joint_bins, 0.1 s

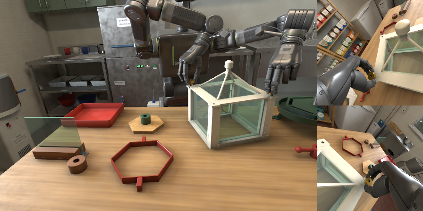R joints 137 4 -112 98 -70 103 -27, 438 -37 191, 0 0 -100, 32 -95 0, 19, tips 16 29 124, 24 64 126, 6 63 125, -10 41 61, -21 40 55. L joints 120 44 -104 82 110 -56 -10, 613 194 190, -1 0 -100, -71 70 1, 19, tips 15 -30 124, 24 -64 125, 6 -63 125, -10 -40 61, -21 -40 55. Torso joints 177. Base. Camera 1163 -196 399, -92 3 -39, 6 100 -7

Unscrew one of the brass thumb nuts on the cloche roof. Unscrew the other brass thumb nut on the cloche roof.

130 137 130 143 112 115 103 11 128 128 128 128 128 128 128 128 128 128 128 127 128 128 127 138 124 115 137 107 129 179 11 128 128 128 128 128 128 128 128 128 128 128 128 128 128 127 128 128 128 128
